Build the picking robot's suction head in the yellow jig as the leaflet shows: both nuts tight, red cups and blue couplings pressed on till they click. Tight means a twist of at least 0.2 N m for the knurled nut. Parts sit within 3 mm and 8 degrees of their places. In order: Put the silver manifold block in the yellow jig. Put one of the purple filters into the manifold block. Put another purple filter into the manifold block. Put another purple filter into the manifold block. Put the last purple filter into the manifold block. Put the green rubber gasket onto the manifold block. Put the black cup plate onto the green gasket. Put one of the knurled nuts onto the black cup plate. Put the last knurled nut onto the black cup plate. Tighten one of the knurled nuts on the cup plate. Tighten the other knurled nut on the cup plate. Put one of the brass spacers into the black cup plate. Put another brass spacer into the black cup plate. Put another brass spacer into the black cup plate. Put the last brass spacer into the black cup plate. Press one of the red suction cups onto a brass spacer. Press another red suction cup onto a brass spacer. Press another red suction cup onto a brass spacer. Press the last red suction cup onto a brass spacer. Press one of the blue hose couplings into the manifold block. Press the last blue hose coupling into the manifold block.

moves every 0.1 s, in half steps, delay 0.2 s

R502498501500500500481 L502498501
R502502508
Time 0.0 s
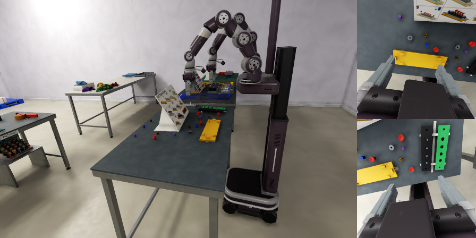C522 R563572626501600500534500594094e610463631 L515574549501600500534500594094e565469548

R503508518
R505518538500502500500
R503530560500504500500
R503540580501506502500
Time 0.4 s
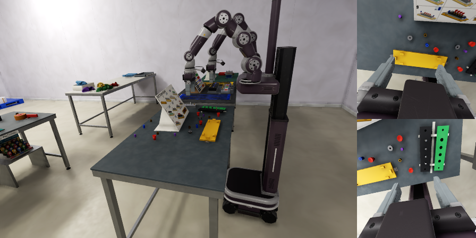C522 R563574630501600500534500594075e608463633 L515574549501600500534500594094e565469548

R503544593501506502500
R504546597502506499500
R504548597502506501500
R506548596502506501500
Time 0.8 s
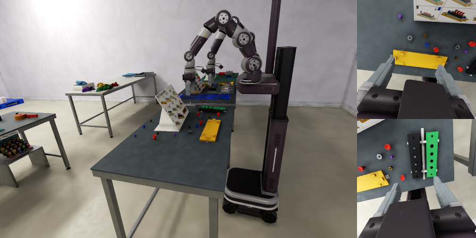C522 R563583648501600499539501592075e602468642 L515574549501600500534500594094e565469548

R504548599502506501500
R504548599502506501500
R504548599502506501500
R504548599502506501500
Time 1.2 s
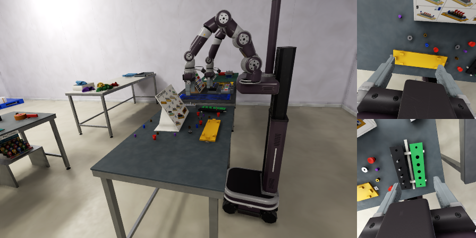C522 R563594668501600499543501591075e596476655 L515574549501600500534500594094e565469548

R504548597502506499500
R504548597504506499500
R504548599504506501500
R504546597502506501500
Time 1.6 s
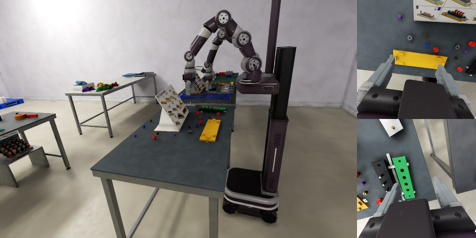C522 R564604689501600499546501589075e592486670 L515574550501600500534500594094e565469548

R504546597502506501500
R502548599502506501500
R502548599502506501500
R504548597502506501500
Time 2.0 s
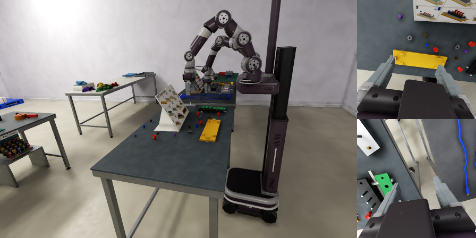C522 R564615709500600499550501586075e592499683 L515574550501600500534500594094e565469548

R504548597504506501500
R503546593504506501500
R502542585502504501500
R502530564502504501500
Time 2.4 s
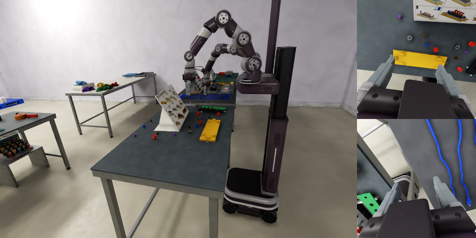C522 R564625730500600499554501584075e594516694 L515574550501600500534500594094e565469548

R502520543
R500510523
hold
hold
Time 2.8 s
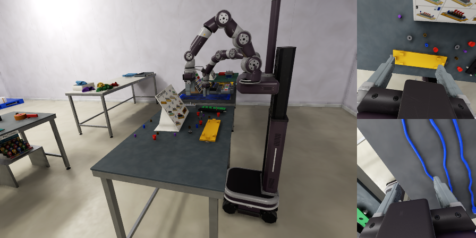C522 R564630740500600499555501583075e595527698 L515574550501600500534500594094e565469548

hold
hold
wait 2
R501496498
hold
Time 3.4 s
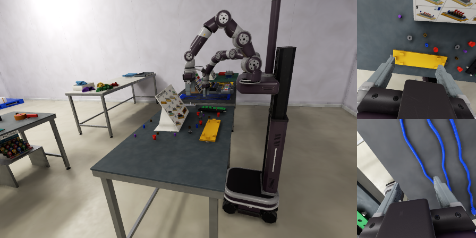C522 R564630740500600500555500583075e595527698 L515574550501600500534500594094e565469548

R503496497
hold
hold
hold
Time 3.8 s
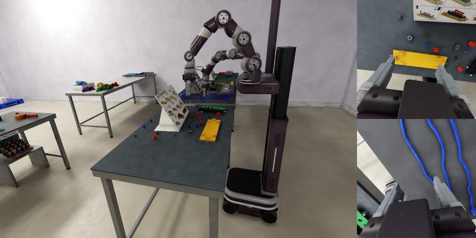C522 R564630740500600500555500583075e596526698 L515574550501600500534500594094e565469548

B501501505
B504502517
B508503533
B512505549
B514507560
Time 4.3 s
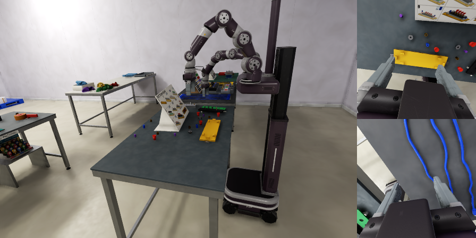C522 R558630737500600500553500585075e588526696 L515574546500600500531500595094e565469544

B516508568
B517509570
B516508567
B514507560
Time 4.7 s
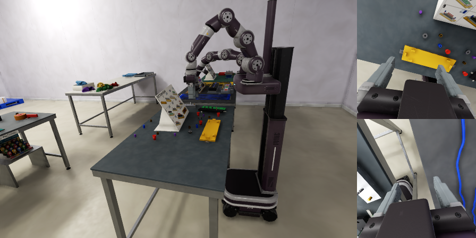C522 R525630719500600500537500593075e561526683 L517575523501600500513500599094e567469529

B511506548
B508504534
B504502516
R502498501
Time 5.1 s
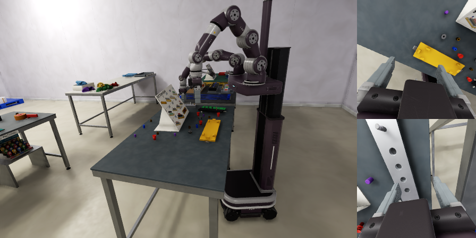C522 R499630698500600500521500598075e543526670 L523575503501600500497500600094e571468519

hold
hold
hold
hold
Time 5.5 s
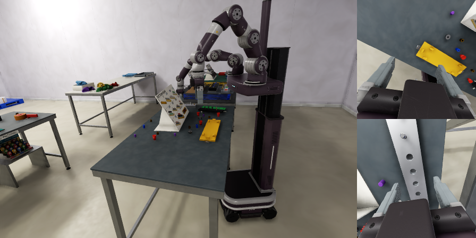C522 R497630695500600500519500598075e541526669 L524574501500600500495500600094e571469518

hold
hold
L504498499
hold
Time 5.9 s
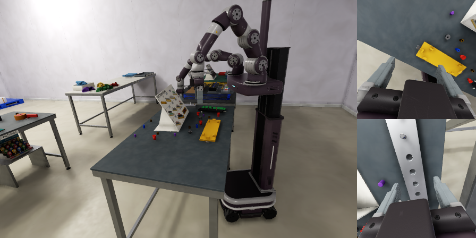C522 R497630695500600500519500598075e541526669 L523574501501600500496500600094e571469518

hold
R501508496
R498522494
R498538492
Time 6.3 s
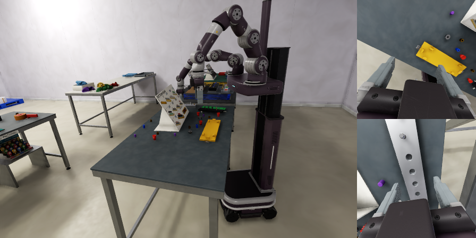C522 R497630695500600500520500598075e541527669 L524574501501600500496500600094e571469518

R496546493
R498542494
R501530498
R502514499
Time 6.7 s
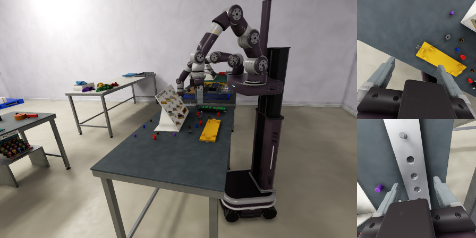C522 R496639694500600500520500598075e541536668 L524574501501600500496500600094e571469518

hold
hold
R501496498500498500460
R501498498500498500460
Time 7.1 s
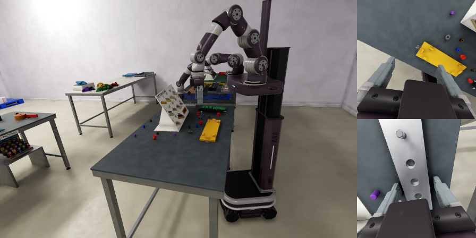C522 R496642694500600500520500598075e541538668 L524574501501600500496500600094e571469518

R502498499500500500460
R502498499500500500490
R502498499500500500490
R502498499500500500490
hold
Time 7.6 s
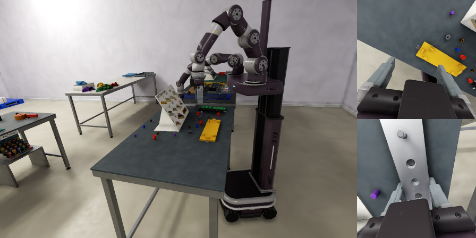C522 R496642694500600500519500598054e541538668 L524574501501600500496500600094e571469518

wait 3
R502484499 L510498493
R502468499 L523498485
R503434497 L539498470
R514410490 L557498454
R538402474 L572500441
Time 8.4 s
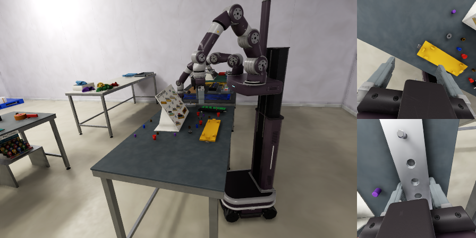C522 R496637694500600500519500598054e541532668 L527574498501600500496500600094e573467517

R563414458 L581500436
R580428447499498498500 L585500435
R587436443 L583498436
R587442443499498496500 L575500442
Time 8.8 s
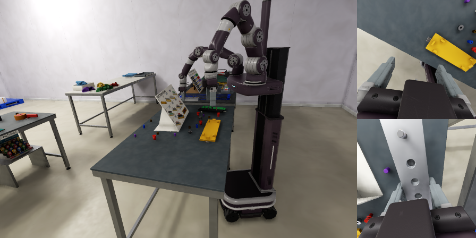C522 R507620687499600500518500598054e545508665 L543574486500600501495499600094e582465512

R589442442499498498500 L564500450
R589442442499496498500 L547500463
R589442442499494496500 L531498476
R582450440499484496500 L516500489
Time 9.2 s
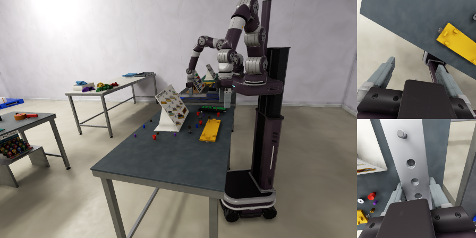C522 R525609675498600501516499599054e555490659 L556574476500600501495499600094e588464508

R570462442499474496500 L507500496
R552474451499466498500
R536482460499462498500
R527488465499460498500
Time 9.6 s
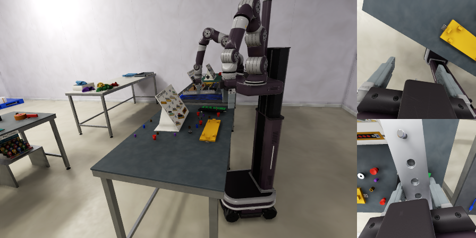C522 R540602664499600501499499600054e563479652 L558574474500600501496499600094e588464507

R520492469499462498500 L502498499
R517496472500462500500
R513496473498462501500
R512498476500462500500
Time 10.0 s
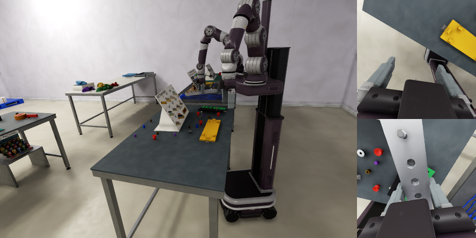C522 R544601657500600501470499595054e564477648 L557574474500600500496500600094e588464507

R510500476500462500500
R507500475500462500500
R507500475500464500500
R509502472500464500500
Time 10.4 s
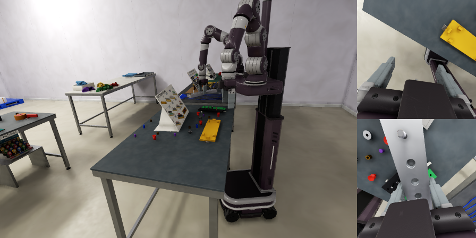C522 R545602652500600500443500582054e563478645 L558574474500600500495500600094e588464507

R509502468500462500500
R510504464500462500500
R510504457500462500500
R513508446500462500500
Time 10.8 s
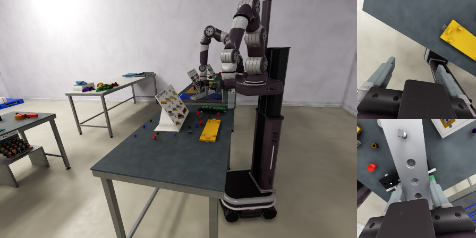C522 R547604645500600500422500563054e561479641 L558574474500600500496500600094e588464507

R516512433500464500500e495516449 Le500498500
R520516413500472500500e501520433 Le499498498
R524520397500482500500e507526417 Le499498498
R526522392500488500500e509528412 Le499498498
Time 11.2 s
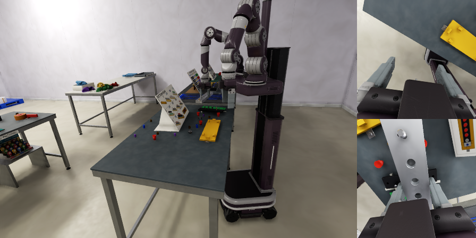C522 R549608631500600500409500541054e560482630 L557574474500600500495500600094e588464507

R528524391e513530409 Le499498498
R526524390500496500500e518530407 Le498498499
R526522390500496500500e530530412 Le499498498
R521518389500494500500e543530420 Le499500496
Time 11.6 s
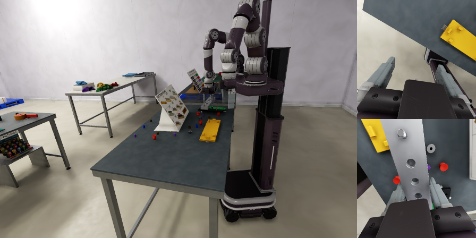C522 R555615608500600500407500536054e561488611 L558574474500600500495500600094e588463507

R522516391500494500500e548530429
R520518392e544532431 Le503502503
R522520391499496502500e535534429 Le501500502
R523520395496494501500e528532433 Le498496499
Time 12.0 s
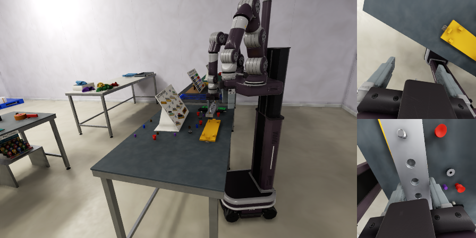C522 R559621585500600502405500533054e569495594 L558574474500600500496500600094e588464507

R521518408
R516510433
R511504459
R506498484498500501500
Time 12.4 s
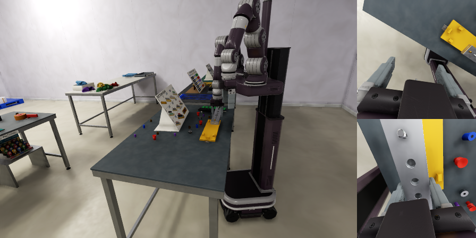C522 R563626566500600501405500530054e574501581 L558574474500600501495499600094e588463507

R503494495
hold
hold
hold
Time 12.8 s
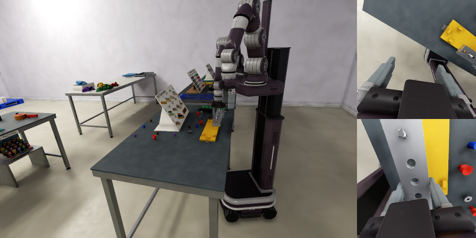C522 R564626564500600500404500530054e575502580 L558574474500600501496500600094e588463507

hold
hold
R502494506 L506496505
hold
L503496503
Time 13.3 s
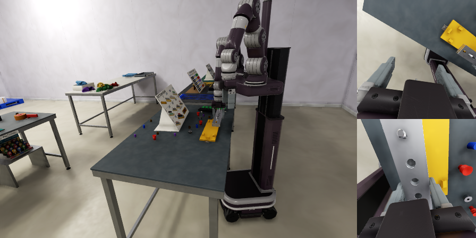C522 R564627564500600500405500530054e575502580 L558574474500600501496499600094e588463507

hold
hold
R491494492
R480496481
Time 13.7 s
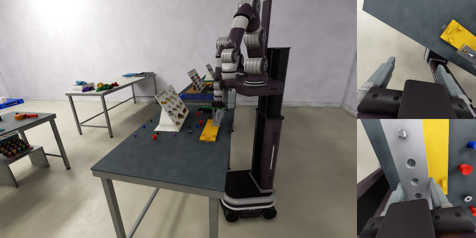C522 R564627564500600500405500530054e575502580 L558574474500600501496499600094e588463507

R460500462
R445504448
R441508442
R450514450498500501500
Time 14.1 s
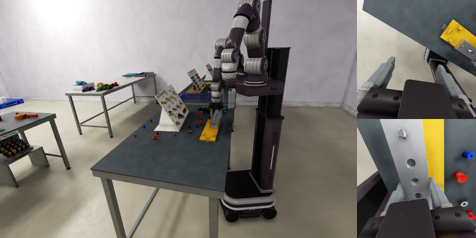C522 R556628557500600501404500530054e571506578 L558574474500600500496500600094e588463507

R469520472
R488520489
R500510500
R502498501498500501500
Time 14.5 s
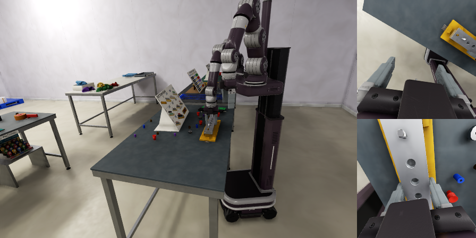C522 R548633549501600501404500529054e568514575 L558574474500600501496499600094e588463507

hold
hold
hold
R501496502
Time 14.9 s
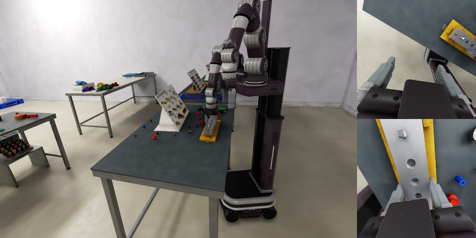C522 R548634549501600500404500530054e567514575 L558574474500600501496499600094e588463507

R501500502
R502508501
R502512501
R503506503
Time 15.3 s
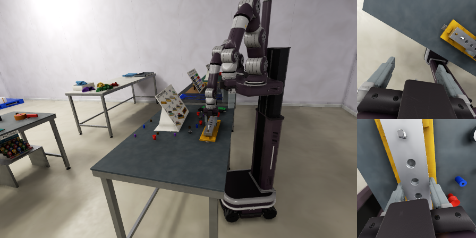C522 R548636549500600500404500529054e567516574 L558574474500600501496499600094e588463507

hold
hold
hold
R502498501
R502504501
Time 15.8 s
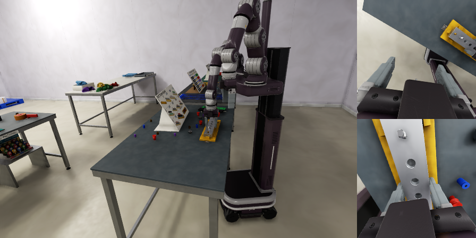C522 R548637549501600500404500529054e567517574 L558574474500600501496499600094e588463507

hold
R501500502500500500512
hold
R504500505500500500500
